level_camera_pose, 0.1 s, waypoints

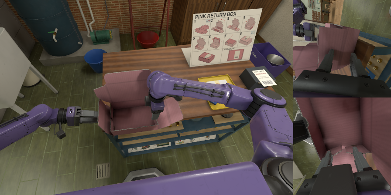R 32 593 307, -7 100 0, -15 -1 99, 59. L -225 592 273, 92 37 14, -37 93 -5, 46. Base. Head -9 57. Camera 1489, 0 84 54, 100 0 0
R508648327493600500485499599059 L444648318592537514463593495046 B500500500 E500500

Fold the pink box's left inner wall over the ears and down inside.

R508650327493600499486500599060 L455648321590540513460591494046 E504499
